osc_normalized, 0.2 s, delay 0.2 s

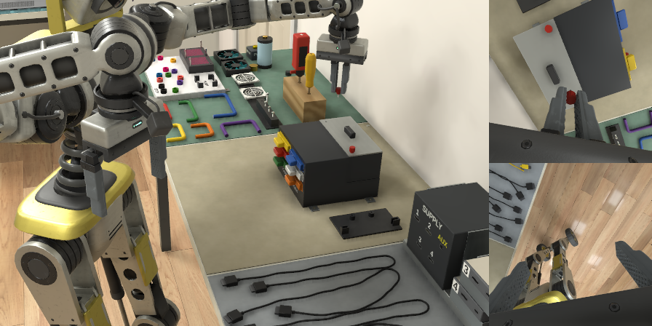R 289 -349 413, 0 0 -100, -29 -96 0, 110. L 444 430 260, 0 -1 -100, -100 2 0, 12. Base. Camera 691 -1079 931, -26 82 -50, 95 31 1

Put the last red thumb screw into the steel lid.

[0.000, 0.000, 0.000, 0.000, 0.000, 0.000, -1.00, -0.085, 0.154, -0.177, -0.002, -0.003, 0.634, 1.00, 0.000, 0.000, 0.000]
